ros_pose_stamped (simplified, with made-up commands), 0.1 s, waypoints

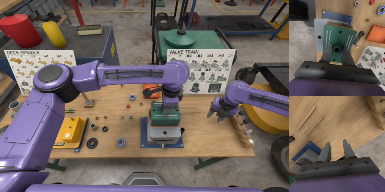R 428 -350 132, 0 0 -100, -48 -88 0, 40. L 414 -90 236, 0 0 -100, 100 2 0, 33. Base. Camera 124 1 716, 60 1 -80, 1 -100 0
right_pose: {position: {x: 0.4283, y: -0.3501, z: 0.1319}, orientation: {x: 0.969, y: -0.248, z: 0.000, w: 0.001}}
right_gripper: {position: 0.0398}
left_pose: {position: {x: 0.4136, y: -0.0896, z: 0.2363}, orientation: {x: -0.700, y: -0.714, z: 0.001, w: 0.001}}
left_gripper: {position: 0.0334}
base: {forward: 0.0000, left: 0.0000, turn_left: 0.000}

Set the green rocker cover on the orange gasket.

right_pose: {position: {x: 0.4284, y: -0.3493, z: 0.1323}, orientation: {x: 0.968, y: -0.252, z: 0.001, w: 0.001}}
left_pose: {position: {x: 0.4137, y: -0.0897, z: 0.2351}, orientation: {x: -0.700, y: -0.714, z: 0.000, w: 0.001}}
left_gripper: {position: 0.0464}
base: {forward: 0.0003, left: 0.0000, turn_left: 0.000}
